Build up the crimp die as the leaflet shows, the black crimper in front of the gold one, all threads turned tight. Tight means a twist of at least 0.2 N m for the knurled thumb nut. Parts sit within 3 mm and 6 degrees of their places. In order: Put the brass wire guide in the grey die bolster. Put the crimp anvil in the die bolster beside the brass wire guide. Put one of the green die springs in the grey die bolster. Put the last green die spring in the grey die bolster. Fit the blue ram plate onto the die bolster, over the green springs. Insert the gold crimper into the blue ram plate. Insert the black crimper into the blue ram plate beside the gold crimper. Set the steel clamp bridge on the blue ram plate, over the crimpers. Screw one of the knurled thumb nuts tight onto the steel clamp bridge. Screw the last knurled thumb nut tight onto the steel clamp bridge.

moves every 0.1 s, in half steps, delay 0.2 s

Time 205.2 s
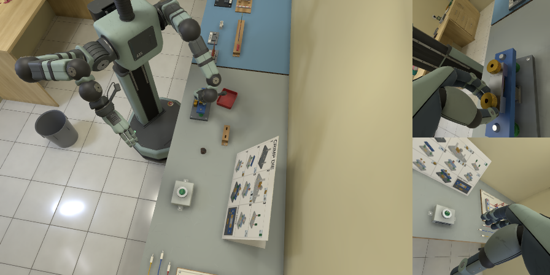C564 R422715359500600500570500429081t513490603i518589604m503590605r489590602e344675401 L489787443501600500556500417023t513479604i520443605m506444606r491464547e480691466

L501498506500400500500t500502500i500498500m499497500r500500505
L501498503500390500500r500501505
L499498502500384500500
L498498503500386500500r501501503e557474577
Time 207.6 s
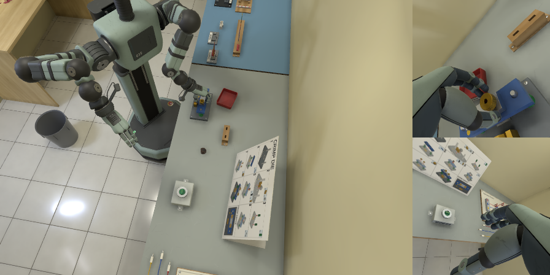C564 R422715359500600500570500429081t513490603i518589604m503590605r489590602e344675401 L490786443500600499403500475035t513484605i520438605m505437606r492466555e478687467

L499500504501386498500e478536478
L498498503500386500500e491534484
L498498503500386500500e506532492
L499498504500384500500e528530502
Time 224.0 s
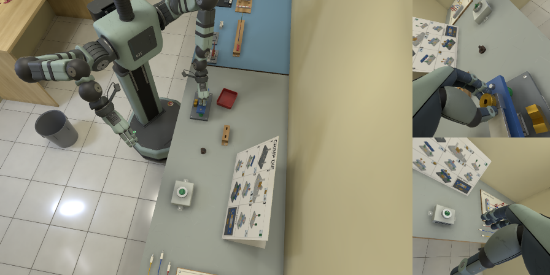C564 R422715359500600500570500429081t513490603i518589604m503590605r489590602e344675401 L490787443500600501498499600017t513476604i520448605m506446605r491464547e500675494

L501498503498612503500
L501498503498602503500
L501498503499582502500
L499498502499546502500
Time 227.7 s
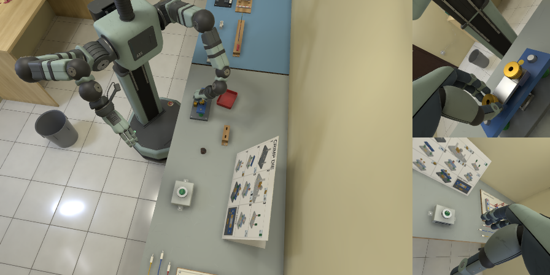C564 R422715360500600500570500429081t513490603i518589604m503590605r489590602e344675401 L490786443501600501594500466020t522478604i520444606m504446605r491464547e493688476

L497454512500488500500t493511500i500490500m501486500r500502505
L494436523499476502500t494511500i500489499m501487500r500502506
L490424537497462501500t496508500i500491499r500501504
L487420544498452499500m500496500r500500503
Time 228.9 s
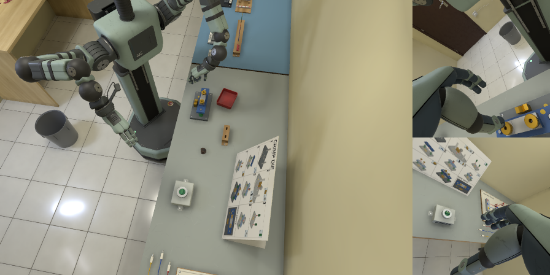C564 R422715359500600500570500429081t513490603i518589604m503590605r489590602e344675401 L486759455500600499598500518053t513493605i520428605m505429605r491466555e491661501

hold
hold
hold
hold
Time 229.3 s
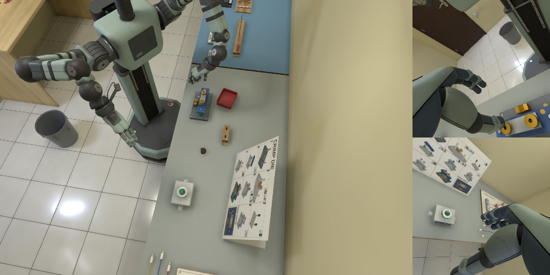C564 R422715359500600500570500429081t513490603i518589604m503590605r489590602e344675401 L486759455501600499598499518053t513493605i520428605m505429605r491466555e491661501

hold
hold
hold
hold
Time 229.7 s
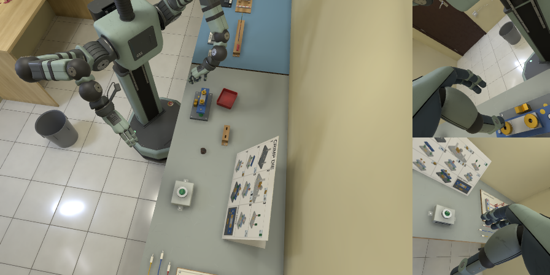C564 R422715359500600500570500429081t513490603i518589604m503590605r489590602e344675401 L486759455501600499598500518053t513493605i520428605m505429605r491466555e491661501

hold
hold
hold
hold
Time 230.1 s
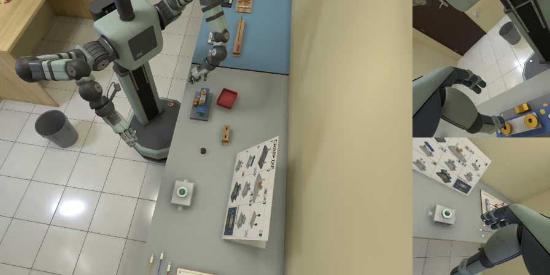C564 R422715359500600500570500429081t513490603i518589604m503590605r489590602e344675401 L486759455501600499598499518053t513493605i520428605m505429605r491466555e491661501

done
